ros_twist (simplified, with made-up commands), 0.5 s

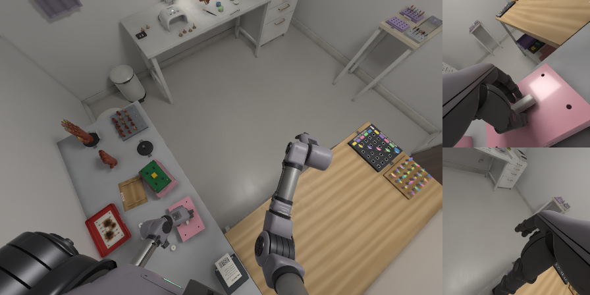R 597 -185 315, 0 0 -100, 100 0 0, 96, tips 15 -12 123, 26 105 124, 5 106 125, -16 106 122, -40 102 103. L 131 189 65, 0 0 -100, -79 61 0, 30, tips 15 -24 124, 22 -69 125, 5 -69 126, -11 -40 66, -27 -37 59. Base. Camera 212 21 1052, 34 14 -93, 38 -93 0

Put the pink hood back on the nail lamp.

right_twist: {linear: {x: 0.000, y: 0.000, z: 0.000}, angular: {x: 0.00, y: 0.00, z: 0.00}}
right_gripper: {position: 0.096}
right_thumb: {thumb_x: 0.000, thumb_y: 0.000, thumb_z: 0.000}
right_index: {index_x: 0.000, index_y: 0.000, index_z: 0.000}
right_middle: {middle_x: 0.000, middle_y: 0.000, middle_z: 0.000}
right_ring: {ring_x: 0.000, ring_y: 0.000, ring_z: 0.000}
right_little: {little_x: 0.000, little_y: 0.000, little_z: 0.000}
left_twist: {linear: {x: 0.000, y: 0.000, z: 0.000}, angular: {x: 0.00, y: 0.00, z: 0.00}}
left_gripper: {position: 0.012}
left_thumb: {thumb_x: 0.000, thumb_y: -0.017, thumb_z: 0.000}
left_index: {index_x: -0.002, index_y: 0.020, index_z: 0.000}
left_middle: {middle_x: 0.000, middle_y: 0.021, middle_z: 0.000}
left_ring: {ring_x: 0.000, ring_y: 0.000, ring_z: 0.000}
left_little: {little_x: 0.000, little_y: 0.000, little_z: 0.000}
cmd_vel: {linear: {x: 0.000, y: 0.000}, angular: {z: 0.000}}
